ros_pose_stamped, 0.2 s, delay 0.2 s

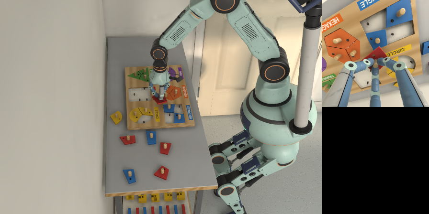R 423 -88 828, -1 0 -100, 80 60 -1, 8, tips 0 -12 146, 11 7 146, -10 5 146. Base. Camera 549 1224 1952, -7 -74 -67, -100 9 1
pose: {position: {x: 0.4230, y: -0.0876, z: 0.8281}, orientation: {x: -0.449, y: -0.893, z: 0.002, w: 0.002}}
gripper: {position: 0.0084}
thumb: {thumb_x: 0.0000, thumb_y: -0.0122, thumb_z: 0.1463}
index: {index_x: 0.0111, index_y: 0.0067, index_z: 0.1465}
middle: {middle_x: -0.0101, middle_y: 0.0055, middle_z: 0.1465}
base: {forward: 0.0000, left: 0.0000, turn_left: 0.000}

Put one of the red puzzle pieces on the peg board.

pose: {position: {x: 0.4637, y: -0.1497, z: 0.8280}, orientation: {x: -0.109, y: -0.994, z: 0.003, w: -0.001}}
gripper: {position: 0.0000}
thumb: {thumb_x: 0.0000, thumb_y: -0.0069, thumb_z: 0.1443}
index: {index_x: 0.0048, index_y: 0.0026, index_z: 0.1431}
middle: {middle_x: -0.0033, middle_y: 0.0016, middle_z: 0.1425}
base: {forward: 0.0001, left: -0.0001, turn_left: 0.000}
